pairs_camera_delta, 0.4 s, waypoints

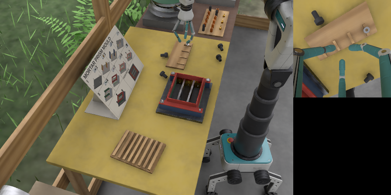R 218 -335 1686, 5 67 74, 97 -19 12, 36, tips 0 -24 200, 21 12 199, -21 12 200. Base. Camera 1166, -4 -67 -74

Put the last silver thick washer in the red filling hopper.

position x=+32 y=-40 z=+80 rotation rx=-0.1 ry=+0.8 rz=+0.9 grip=+1 thumb thumb_x=+0 thumb_y=+0 thumb_z=+0 index index_x=+0 index_y=+0 index_z=+1 middle middle_x=+0 middle_y=+0 middle_z=+0 | base forward=+0 left=+0 turn_left=+0.0
